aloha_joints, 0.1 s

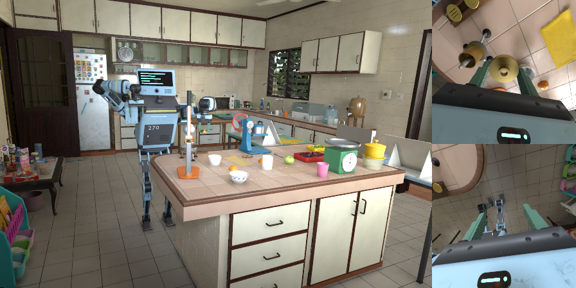R joints 16 134 46 123 140 -85 54, 339 -236 322, 0 1 -100, 0 -100 -1, 79. L joints 138 30 -98 70 -75 97 -6, 609 226 229, 0 0 -100, 70 71 0, 59. Torso joints 385. Base. Camera 2629 -630 603, -88 42 -21, 42 91 3
[2.405, 0.531, -1.714, 1.220, -1.313, 1.698, -0.098, 0.53, 0.276, 2.338, 0.796, 2.149, 2.440, -1.483, 0.946, 0.72, 0.385, 0.000, 0.000, 0.000]

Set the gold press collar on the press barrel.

[2.464, 0.482, -1.726, 1.300, -1.248, 1.695, 0.154, 0.46, 0.281, 2.337, 0.798, 2.147, 2.442, -1.487, 0.945, 0.72, 0.383, 0.000, 0.000, 0.000]
